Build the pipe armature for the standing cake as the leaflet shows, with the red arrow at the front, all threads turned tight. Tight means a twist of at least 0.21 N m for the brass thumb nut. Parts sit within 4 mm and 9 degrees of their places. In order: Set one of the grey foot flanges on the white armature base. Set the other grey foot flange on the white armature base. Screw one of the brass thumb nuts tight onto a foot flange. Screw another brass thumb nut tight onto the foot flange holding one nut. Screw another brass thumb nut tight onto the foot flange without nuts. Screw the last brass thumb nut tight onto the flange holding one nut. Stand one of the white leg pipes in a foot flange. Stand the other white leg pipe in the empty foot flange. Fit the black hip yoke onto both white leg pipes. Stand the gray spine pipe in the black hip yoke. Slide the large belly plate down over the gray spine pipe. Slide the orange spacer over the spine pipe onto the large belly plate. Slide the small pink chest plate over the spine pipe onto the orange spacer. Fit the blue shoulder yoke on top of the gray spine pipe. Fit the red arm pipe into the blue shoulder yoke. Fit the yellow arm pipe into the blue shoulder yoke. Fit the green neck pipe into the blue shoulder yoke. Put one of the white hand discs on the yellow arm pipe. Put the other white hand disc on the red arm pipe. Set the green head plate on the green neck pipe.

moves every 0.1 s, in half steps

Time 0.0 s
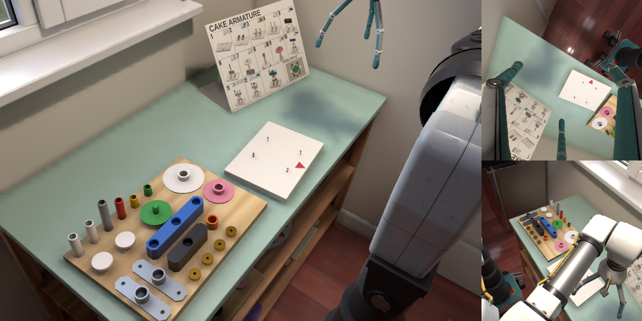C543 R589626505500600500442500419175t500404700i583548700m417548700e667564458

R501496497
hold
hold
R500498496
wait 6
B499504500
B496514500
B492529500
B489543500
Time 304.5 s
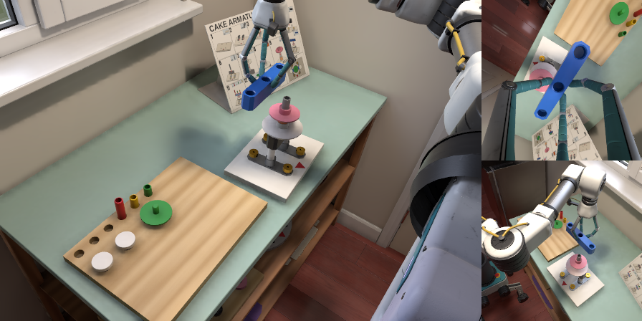C543 R527632469500600499414500551033t500471699i516513697m484512698e611569434

R556502556i497491498m504490497
R541514537
R528520521
R516520507
R510516501
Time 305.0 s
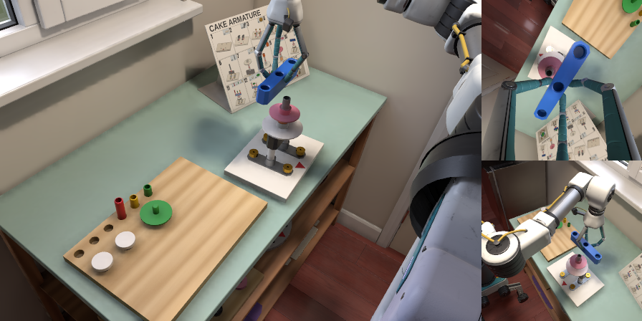C543 R535634478501600500414501551033t500471699i516512697m484512698e615570433

R505510497
hold
Ri497491499m503491498
R500498496
Ri494494498m507493498
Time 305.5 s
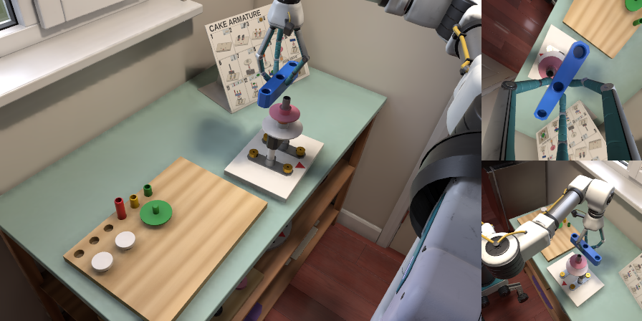C543 R535636478501600500414501551033t500471699i517512698m484512698e615571432

hold
hold
R509498491
R519502485498498501500
R528504480497498499500
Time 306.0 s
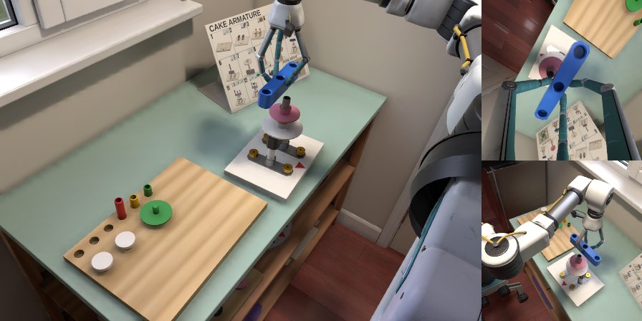C543 R536637477501600500414501551033t500472699i516513698m485513698e616571432

R531504478
R526504481497500499500
R521506484497500499500
R512506489t500512497i494492497m505491497
R507506492
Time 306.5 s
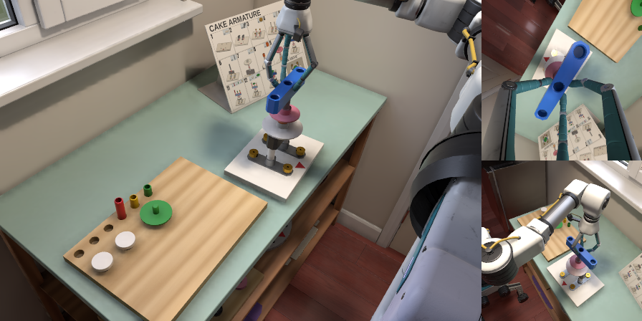C543 R541638474501600498414502550033t500472699i516513698m485513698e621571431

R503508496
R501510497
R501514497i495494498m506493498
R500516496
R500518496
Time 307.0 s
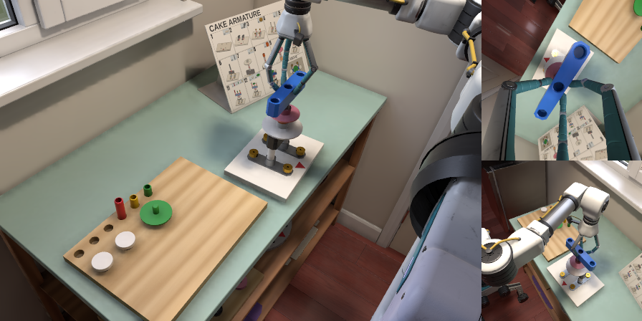C543 R541641474501600498414502550033t500472699i515513698m484513698e621572430

R500518496
R502514495
hold
hold
hold
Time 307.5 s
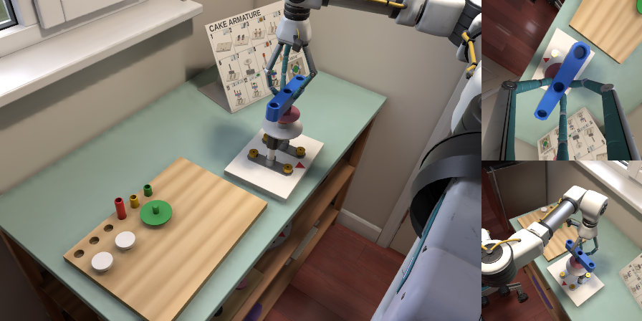C543 R541644474501600498414502550033t500472699i515513698m484513698e621572430

hold
R499498498t500509498i496494498m505494498
Rt500503499i499498499m502498499
Rt500499500i501500500m499500500
Rt500499500i501501500m498501500
Rt500499500i502501500m498501500
Rt500498500i502501500m497501500
Rt500494500i507503501m493503501
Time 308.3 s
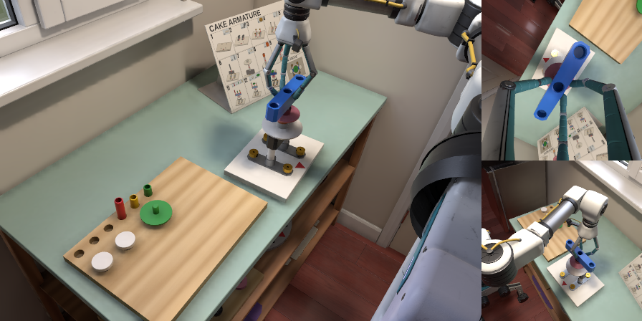C543 R541644474501600498414502550038t500469699i518515698m482514698e621572430

Rt500493500i511504501m489504501
Rt500497500i510503501m490503501
Rt500501501i506501501
Ri503500501
Rt500501500m499500500
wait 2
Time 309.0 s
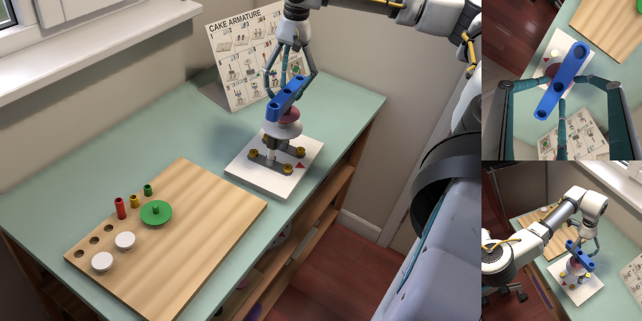C543 R541644474501600498414502550057t500465699i530518700m470518699e621572430

R501482497m499500500
R499464494t500503500i498498500m501498500
R486442487t500508500i493495500m506496500
R470430475t500511500i490494500m510494500
R437436457t500504499i495497499m505497499
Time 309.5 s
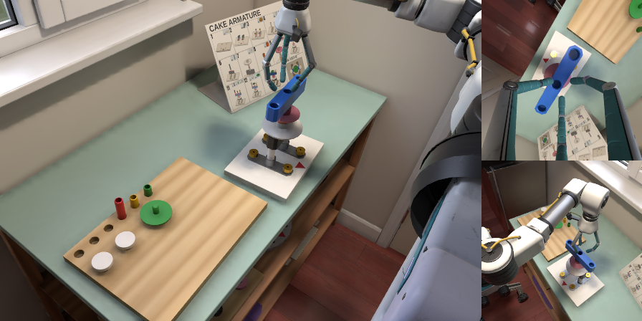C543 R540638473501600498414502550042t500473699i524513700m476514699e620572431

R406452438t500501500i499500500m500500501
R382474424502498499500i500500501m499501500
R371492416t500505499i494497499m505497499
R370510414t500501500i498499500m502499500
R370520414t500501500i497498499m502499500
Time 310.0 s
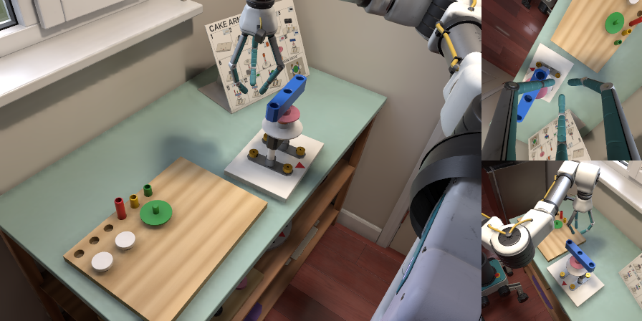C543 R517633459502600499413502550033t500476699i519511699m479512699e606571435

R370528414501498502500t500505499i493496498m506496499
R370534414t500501500i499499500m501499500e399490512
R373538415t500499501i504502501m498501501e396488507
R374540417m497502501
R376546416501498502500
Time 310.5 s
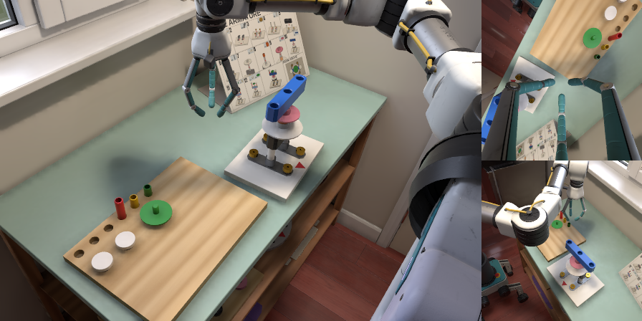C543 R494640444501600499413502549032t500477699i519511699m480511699e585570437

R375550419
R376556418
R379558418e384526480
R379562418501498502500e380528473
R380566420e383528467
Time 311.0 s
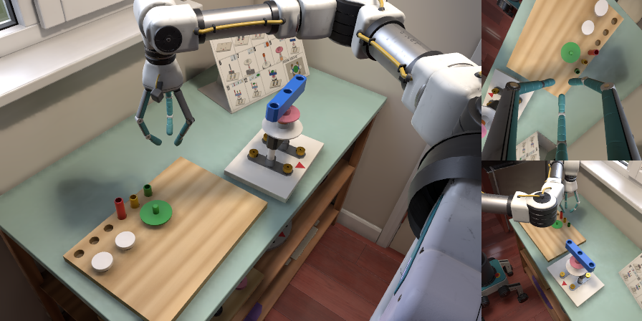C543 R471651429501600499412502548033t500477699i520511699m480511699e562574434

R384572423
R388576425
R396580432
R408582437
R426578449502498503500
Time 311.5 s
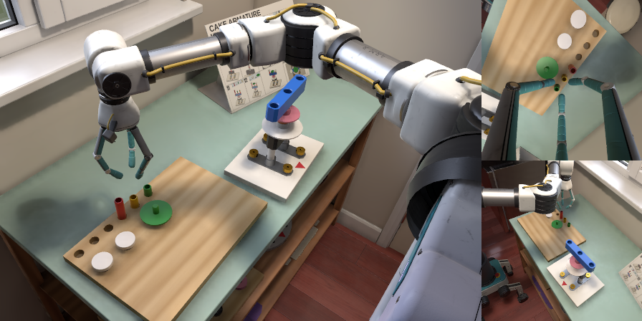C543 R448667415501600499412502548033t500477699i520511699m480511699e540582425

R445570459
R464558472
R477546483
R487534489
R492524493e488508491
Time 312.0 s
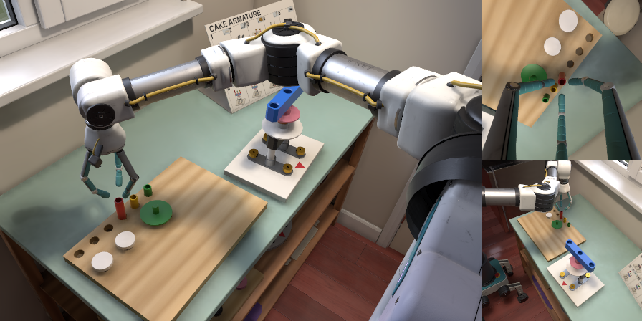C543 R441678410500600500412500547033t500477699i520511699m480511699e532588419

R497514495e493502495
R501508497e496500497
R501502497e499504498
hold
hold
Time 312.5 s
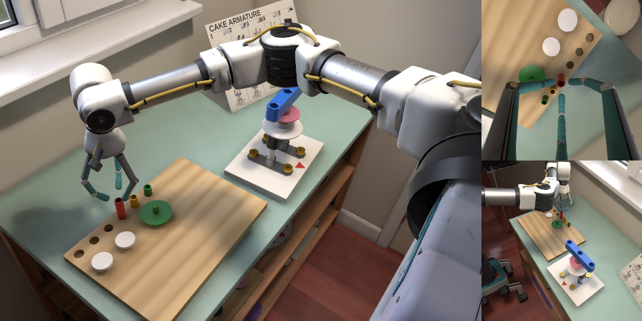C543 R441680410500600500412500547033t500477699i520511699m480511699e531588419

hold
R503510498
R503524498
R503544498
R501558497
R501560497
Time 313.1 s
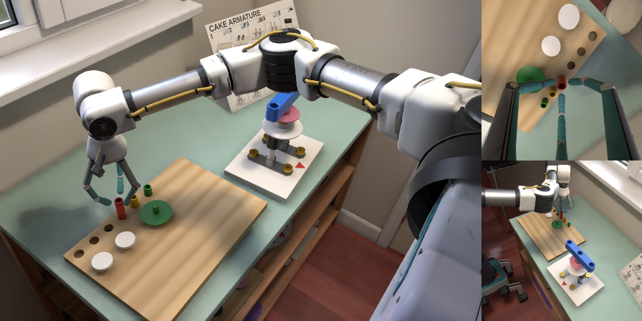C543 R441685410500600500412500547033t500477699i520511699m480511699e531592418

R500554496
R501540497
R501528497
hold
hold
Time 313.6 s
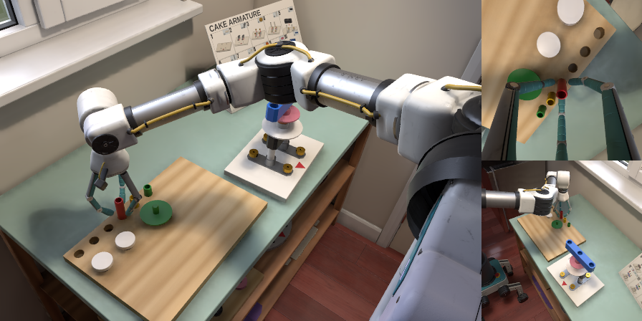C543 R441693410500600500412500547033t500477699i520511699m480511699e530596416

hold
Rt500503500i498499500m502499500
Rt500508500i493496500m507496500
Rt500502500i498499500m502499500
Rt500506498i493496498m507496498
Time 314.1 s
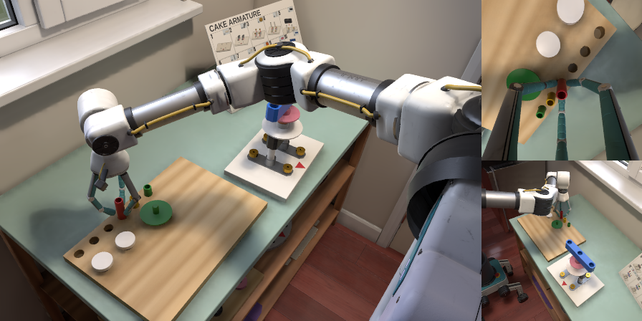C543 R441694410500600500412500547023t500482700i516509699m484509699e530596416

Rt500504500i497498500m503498500
hold
Rt500500499i499499500m502499500
Rt500504498i493496497m507496497
Rt500508497i488493495m512493495
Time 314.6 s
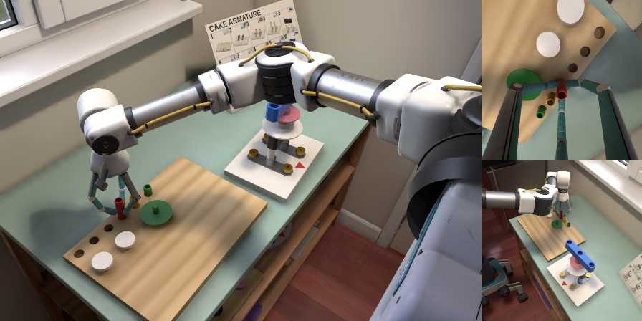C543 R441694410500600500412500547017t500484699i513507699m487507699e530596416

Rt500509497
hold
hold
R501484497t500507498
R501468497m512494496e498480505
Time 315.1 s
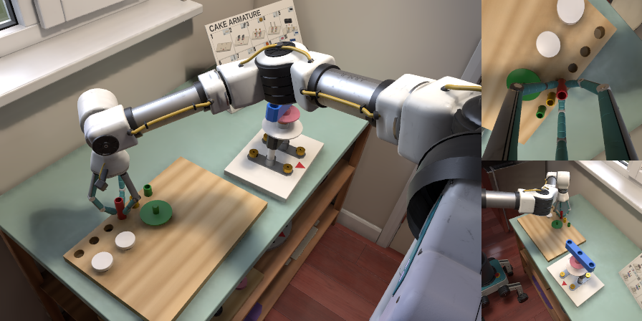C543 R441694410500600500412500547016t500486698i512507698m487507699e530596416

R503440498
R507416501
R522392506
R538376515
R557370525e558432548
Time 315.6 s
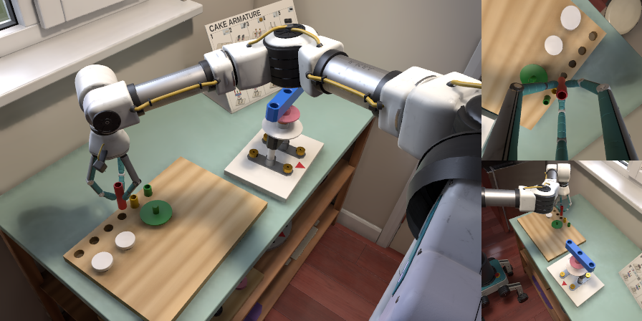C543 R444678411500600500412500547016t500486698i513507698m488507699e534588421

R574372534499498498500
R589380540
R598390544
R604398547
R610406549501498497500
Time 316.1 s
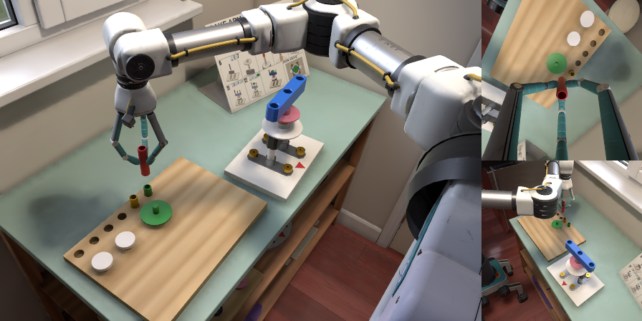C543 R460656420500600500411500546016t500485698i513507698m488507699e551577431

R613410552
R617416554e616462527
R620420555500498500500e620462523
R622424556
R623430557
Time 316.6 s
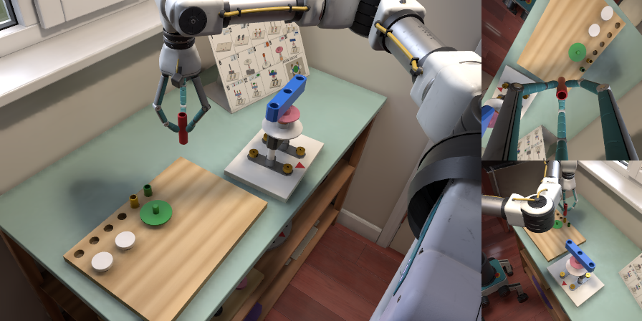C543 R482640431500600500411500545016t500486698i513507698m488507699e574569436

R626432558499498498500
R626438558
R629440559
R629446559501498497500
R630452561
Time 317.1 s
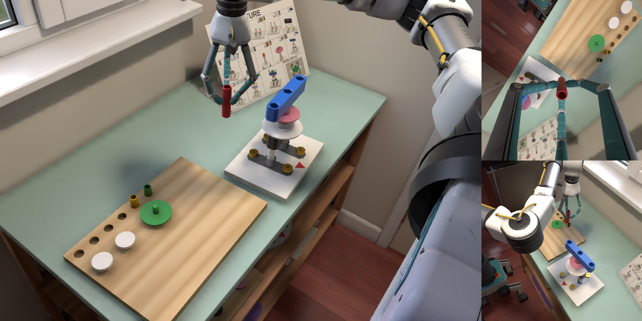C543 R503630442500600500410500544016t500486698i513507698m488507699e597567436

R625462556
R616472552
R598482544500498500500
R582492537
R563502527
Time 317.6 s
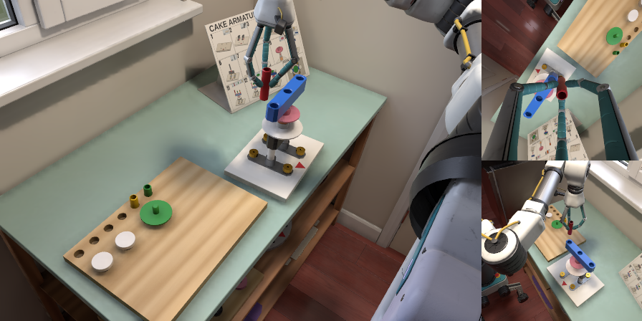C543 R526624453500600500410500543016t500486698i513507698m488507699e615568433

R545510519
R526512511
R515512506
R507508501
R503504498
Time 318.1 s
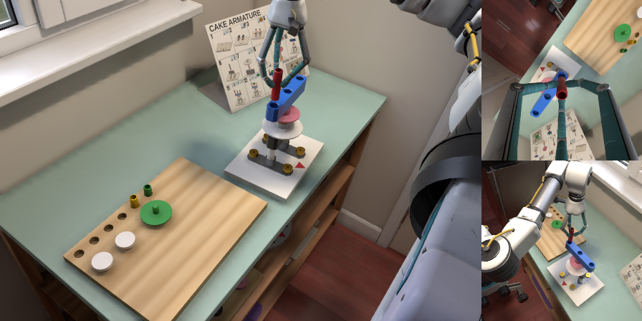C543 R533626457500600500410500543016t500486698i513507698m488507699e620569431

hold
hold
hold
R501508493503500501500
R503516489504500503500
R503520489
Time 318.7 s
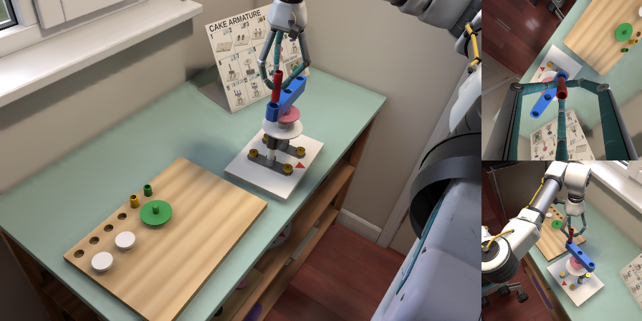C543 R533628456500600501410500543016t500486698i513507698m488507699e620570431

R502516492
R502514495
R500514496
R500516496
R500518496
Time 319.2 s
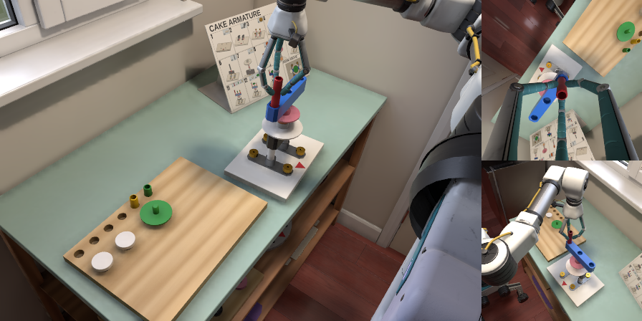C543 R533631456499600501410499543016t500486698i513507698m488507699e622571430

R500518496
R500518496
R501514497
hold
hold
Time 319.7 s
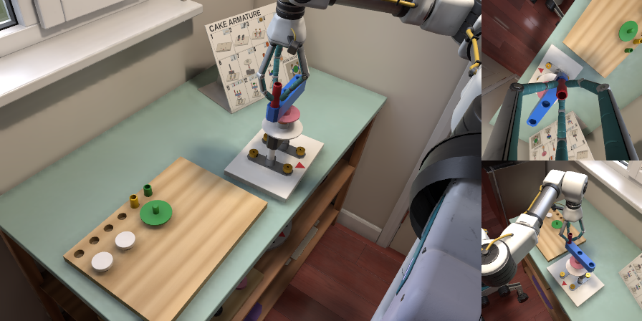C543 R533635456499600501410499543016t500486698i513507698m488507699e622571430

hold
hold
Rt500503499i494497498m506496498
Rt500499500i500500501m500500501
Ri501500500m499501500
Rt500499500i501501500m499501500
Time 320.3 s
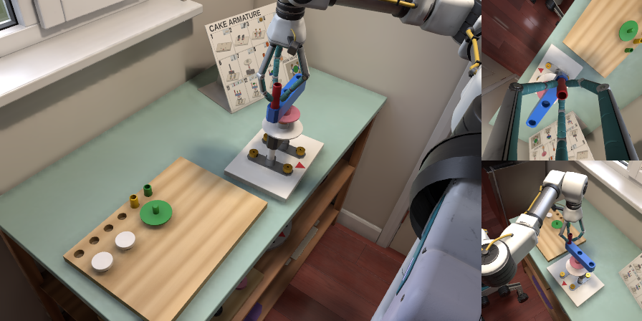C543 R533635456499600501410499543018t500484698i514508699m487507699e622571430

Rt500498500i502501499m499501499
Rt500497500i502501500m498501500
Rt500496500i504503500m495503500
Rt500496501i504503501
Rt500497501m496502501
